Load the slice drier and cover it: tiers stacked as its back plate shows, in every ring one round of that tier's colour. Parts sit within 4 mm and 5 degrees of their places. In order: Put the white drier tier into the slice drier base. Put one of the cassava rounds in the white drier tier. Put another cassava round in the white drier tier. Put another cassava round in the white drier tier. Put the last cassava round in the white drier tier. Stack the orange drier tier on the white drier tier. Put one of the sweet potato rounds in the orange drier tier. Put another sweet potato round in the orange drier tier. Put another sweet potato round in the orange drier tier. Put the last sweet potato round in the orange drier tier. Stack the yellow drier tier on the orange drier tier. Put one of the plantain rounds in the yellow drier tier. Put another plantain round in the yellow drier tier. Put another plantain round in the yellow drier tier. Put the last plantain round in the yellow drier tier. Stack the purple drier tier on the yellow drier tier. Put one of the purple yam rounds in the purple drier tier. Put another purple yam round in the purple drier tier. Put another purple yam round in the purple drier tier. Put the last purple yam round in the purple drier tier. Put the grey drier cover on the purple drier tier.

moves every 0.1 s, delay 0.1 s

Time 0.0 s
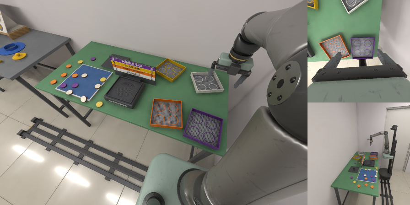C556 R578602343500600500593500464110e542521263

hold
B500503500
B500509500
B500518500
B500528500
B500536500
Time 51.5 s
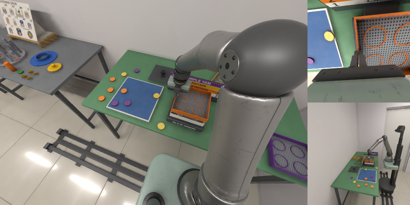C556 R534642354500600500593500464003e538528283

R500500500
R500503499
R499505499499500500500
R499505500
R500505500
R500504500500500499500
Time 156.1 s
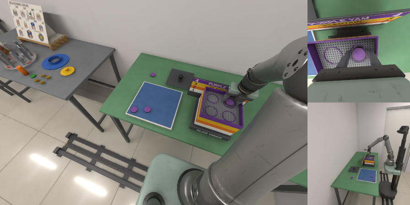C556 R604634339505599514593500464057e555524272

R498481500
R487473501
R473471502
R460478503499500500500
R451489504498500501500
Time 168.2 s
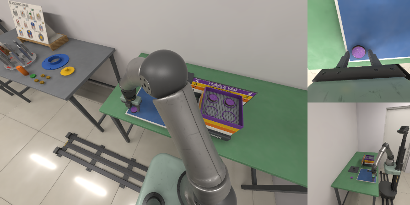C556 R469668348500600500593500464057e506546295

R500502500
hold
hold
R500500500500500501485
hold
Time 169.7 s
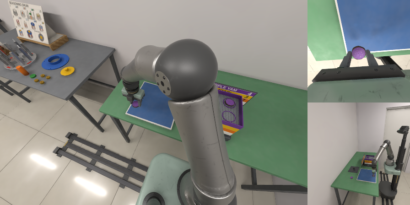C556 R476648346499600500593501464045e516535286

R546476489
R548481489
R550485489
R551488488
R551489488
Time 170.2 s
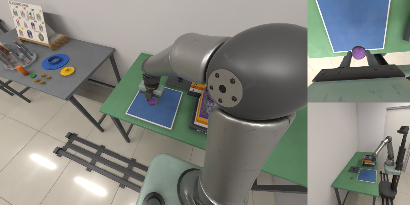C556 R502635340499600500593501464045e531525272

R551489488
R551489489
R550488488
R550488488
R551489488
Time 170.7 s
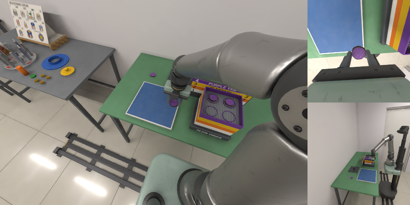C556 R530629334499600500593501464045e542520259

R551489489
R551489488
R551489488
R551489489
R551490489
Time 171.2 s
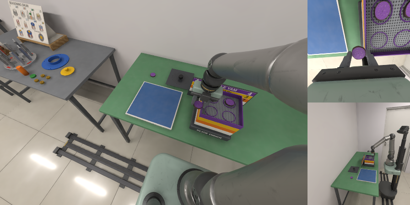C556 R558623327499600500593501464045e547519249

R552492488
R551497488
R551504489
R543515490
R530527493
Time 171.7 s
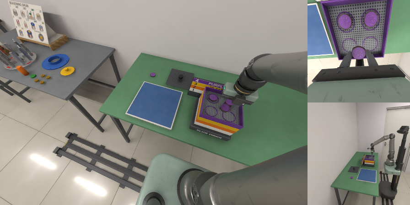C556 R587620320499600500593501464045e550519250

R517530496
R507525499
R501516500
R499509500
R500504500
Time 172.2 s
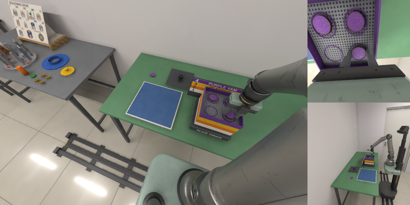C556 R596633318500600500593500464045e552521260

R500501500
hold
hold
R500501500500500500513
hold
hold
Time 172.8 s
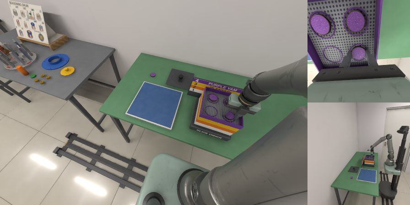C556 R596634318500600500593500464057e553521261

hold
R499495500
R499486501
R494478508
R484475519
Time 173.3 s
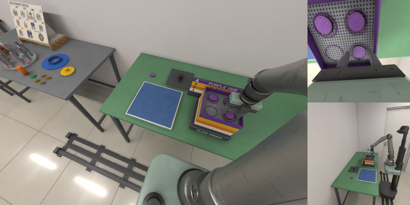C556 R595630319500600500593500464058e552520259

R475479530501499500500
R469488537502498499500
R465495540502498499500
R464499541503497499500e490504521
R465502542504496499500
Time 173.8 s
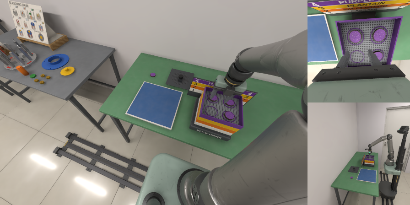C556 R580622337501600503594500467058e549520261

R465503542504496499500
R466504542504497499500
R466504542504497499500
R465504542504497499500
R465503542505497500500
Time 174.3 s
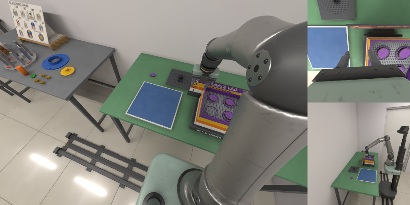C556 R561624360503599510596499473058e543524274

R465503542505496500500
R466503542504496499500
R465504541504497499500
R465504541505497499500
R466503542505496499500
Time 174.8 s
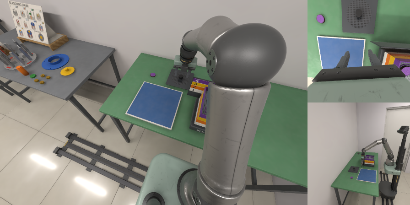C556 R543626381504599516598500479058e536532289

R465503542504496500500
R465504542504497500500
R465504542504497499500
R465505542504496499500
R466507541504497500500
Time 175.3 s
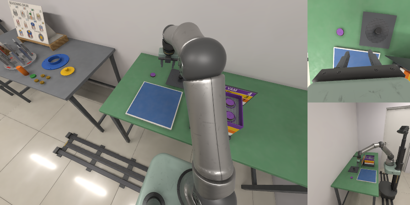C556 R522628407504597524599500486058e528544305

R467512540504498500500
R467518539503498500500
R471526536
R476534532
R482540524
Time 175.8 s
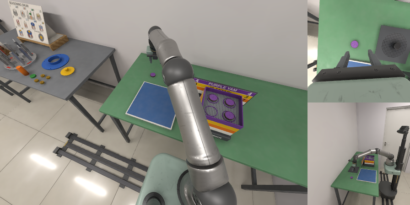C556 R504638428503596528599500489058e520568322

R489542516
R495536510
R498526505
R499516502501499500500
R499509501
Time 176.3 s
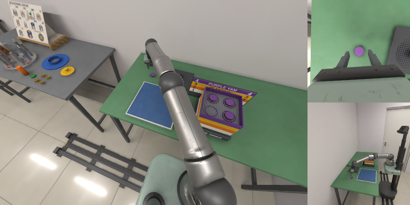C556 R500657435503596529599500489058e519590330

R500504500
R500501500
hold
hold
hold
R500506500
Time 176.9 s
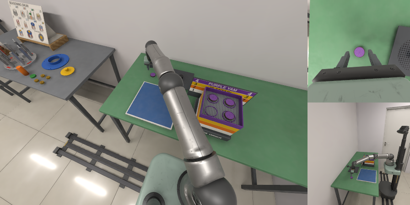C556 R500659435503596529600500490058e518591330

R500514500
R499521500
R500524500
R500520500
R500513500
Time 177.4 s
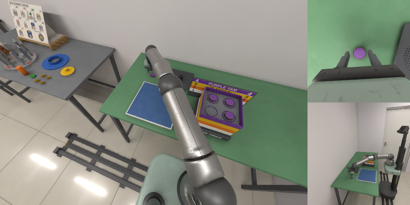C556 R500667435503596529600500490058e518595331

R500507500
R500504500
R500502500
hold
hold
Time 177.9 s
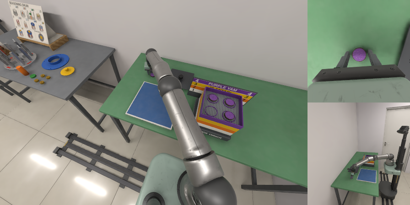C556 R500671435503596529600500490058e518597331

hold
R500500500500501500485
hold
R500500500
hold
R500495500
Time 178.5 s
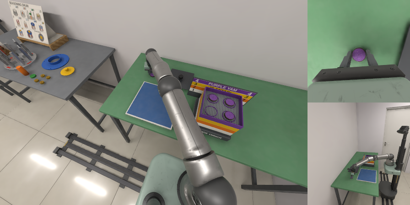C556 R500671435503596529599500489044e518597331

R501487499
R506480493
R513475481
R520473470e501436477
R525474464e504438473
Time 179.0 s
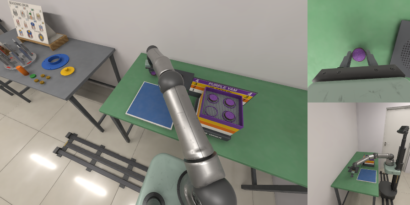C556 R503664431503595530599500489044e518584328

R528478461e509444472
R529481459e512450471
R528482459e513456471
R528482460e514461471
R529482460e515465470
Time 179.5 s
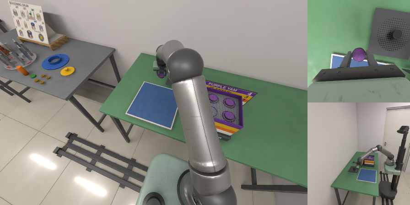C556 R517651410503595530599500489044e523554312

R530482460e516467469
R529482460e517470468
R528483460e517472467
R528483460e516475466
R528482460
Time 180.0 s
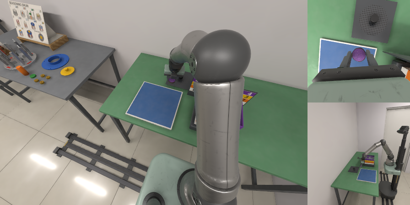C556 R533641387503595530599500489044e532535294

R527482460
R528482460
R529482460
R529482461
R528482461
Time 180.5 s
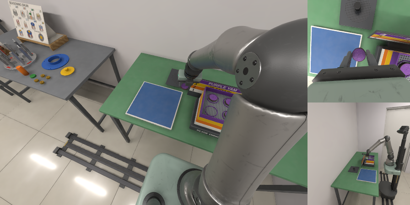C556 R547632367503595530599500489044e541524273

R528482460
R528483460
R529486459
R529491459
R529498459
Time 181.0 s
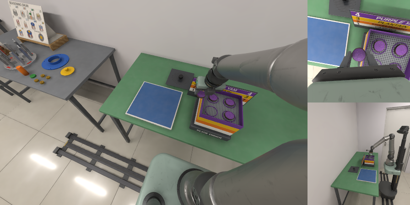C556 R564622343503595530599500489044e548519249

R524510466
R516523477
R509528489
R504523496
R501515499500500500500
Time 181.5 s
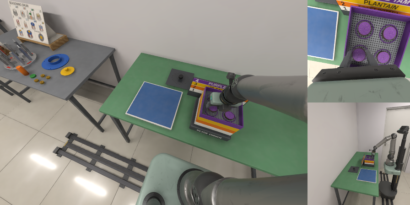C556 R575629327503595530599500489044e550519241

R500509500
R500504500
hold
hold
R500501500500500500513
hold
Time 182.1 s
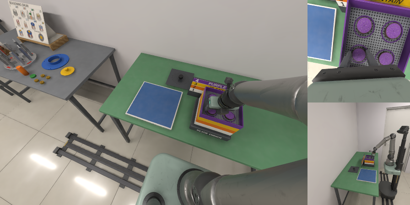C556 R576633327503595530599500489044e549519245

hold
hold
R500495501
R500486501
R498476507
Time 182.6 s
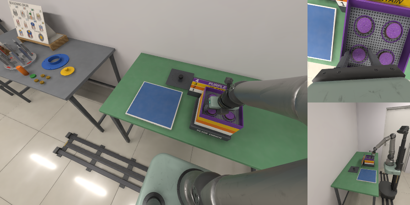C556 R576634327503595530599500489057e549519245

R495470519
R493472533498501500500
R490481543496503501500
R488491549495504501500
R488497551495505501500
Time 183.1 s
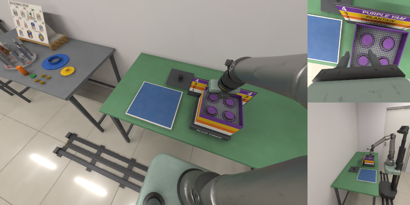C556 R573619340503596527599500487057e548519249

R488501550495505501500
R488504550494505501500
R488505551494505501500e488519555
R488505551495505501500
R487505551495505501500
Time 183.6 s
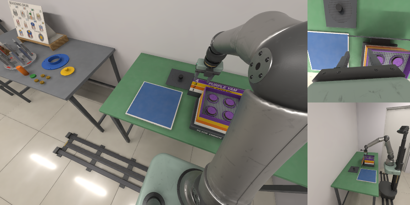C556 R566620368503599515597500478057e544526279

R489505550495505502500
R489506551495506502500
R488508550495505502500
R488513549496504502500
R490518548497504501500
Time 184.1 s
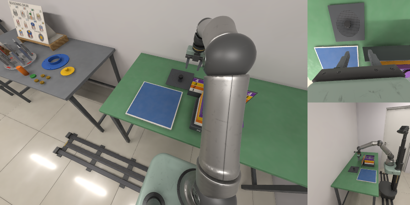C556 R560623393502600505595500468057e541545307

R490526544498502501500
R491535538
R494540528501500500500
R497542518
R499536510
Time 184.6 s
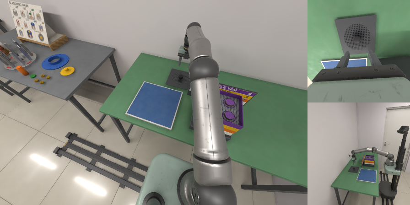C556 R554640417500600499593500464057e544574328

R500526505
R500515502
R500509500
R500504500
hold
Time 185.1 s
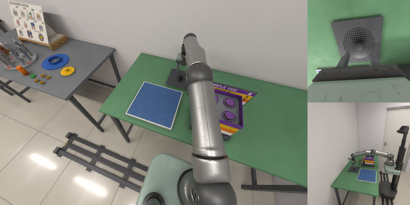C556 R554653420500600500593500464057e544581331

R500500500
hold
hold
R501507502
R502516503
R502525502
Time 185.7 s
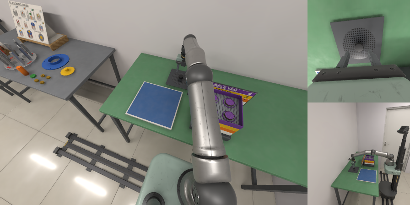C556 R554654421500600500593500464057e544582332

R500528500
R500524500
R500516500
R500509500
R500505500
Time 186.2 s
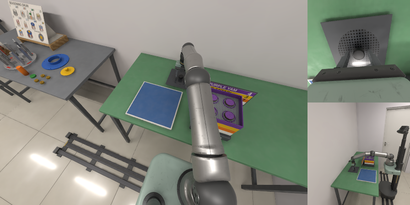C556 R555667421500600500593500464057e544588333

R500503500
R500501500
hold
hold
R500500500500500500471
hold
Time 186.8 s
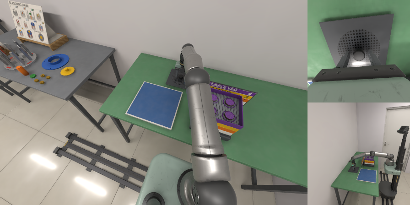C556 R555668421500600500593500464057e544588334

hold
hold
R500495500
R500486499500500500493
R500472498
R500458496
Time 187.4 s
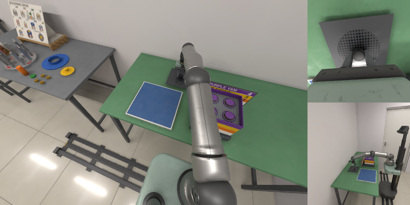C556 R555666421500600500593500464035e544587333

R501450494
R501446493
R503446492
R504446491
R506447489
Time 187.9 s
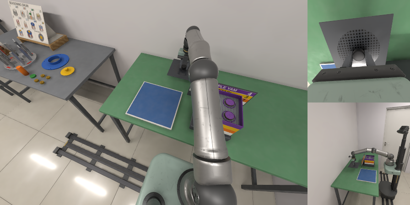C556 R555639418500600500593500464035e545573328

R509449486
R514457481e501474484
R521470475500501500500e501468479
R525484468
R528494460
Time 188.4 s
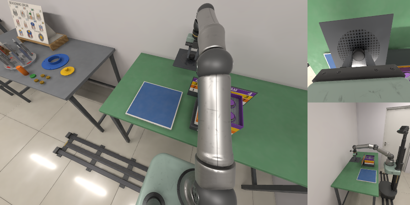C556 R562615408500600500593500464035e546558319

R526499454
R523500451
R520501450
R518501449
R517500449
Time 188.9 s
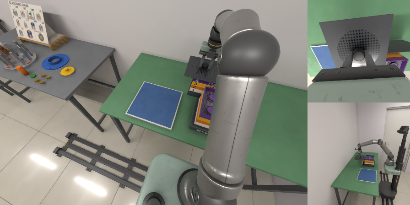C556 R575614383500600501593500464035e548537299

R515500448499501500500
R514501448
R513501448
R513500448
R513500449
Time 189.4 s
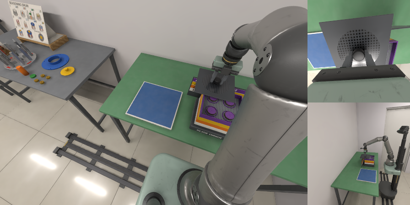C556 R584615354500600500593500463035e549525276

R511500455
R509500464
R506503476
R503508489
R501510498
